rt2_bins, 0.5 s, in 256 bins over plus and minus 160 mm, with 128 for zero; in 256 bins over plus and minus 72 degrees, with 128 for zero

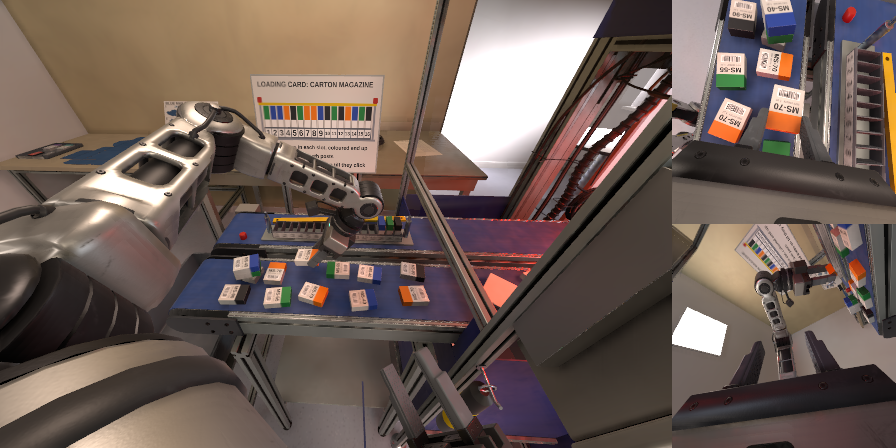R 252 43 1055, 47 84 26, -24 40 -88, 57. L 404 329 961, -27 49 -83, 88 47 -1, 43. Base. Head 36 38. Camera 110 50 1374, 64 46 -61, 59 -81 0

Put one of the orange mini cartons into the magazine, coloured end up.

0 128 128 128 128 128 128 123 217 103 170 49 96 148 166 128 128 128 128 128
